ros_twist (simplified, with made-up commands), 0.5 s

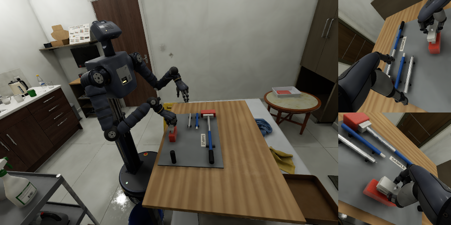R 441 -48 939, 0 0 -100, 98 20 0, 13, tips 17 27 124, 15 65 125, 6 45 63, -10 43 56, -22 42 51. L 454 184 1031, 0 0 -100, -78 62 0, 96, tips 15 12 123, 23 -106 124, 6 -106 125, -10 -40 66, -21 -39 59. Base. Camera 839 -858 1583, -38 77 -51, 92 36 -14

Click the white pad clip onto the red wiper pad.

right_twist: {linear: {x: -0.001, y: 0.001, z: -0.015}, angular: {x: 0.00, y: 0.00, z: 0.00}}
right_gripper: {position: 0.000}
right_thumb: {thumb_x: 0.000, thumb_y: 0.000, thumb_z: 0.000}
right_index: {index_x: 0.000, index_y: 0.000, index_z: 0.000}
right_middle: {middle_x: 0.000, middle_y: 0.000, middle_z: 0.000}
right_ring: {ring_x: 0.000, ring_y: 0.000, ring_z: 0.000}
right_little: {little_x: 0.000, little_y: 0.000, little_z: 0.000}
left_twist: {linear: {x: -0.003, y: 0.004, z: -0.003}, angular: {x: 0.00, y: 0.00, z: -0.03}}
left_gripper: {position: 0.096}
left_thumb: {thumb_x: 0.000, thumb_y: 0.000, thumb_z: 0.000}
left_index: {index_x: 0.000, index_y: 0.000, index_z: 0.000}
left_middle: {middle_x: 0.000, middle_y: 0.000, middle_z: 0.000}
left_ring: {ring_x: 0.000, ring_y: 0.000, ring_z: 0.000}
left_little: {little_x: 0.000, little_y: 0.000, little_z: 0.000}
cmd_vel: {linear: {x: 0.000, y: 0.000}, angular: {z: 0.000}}
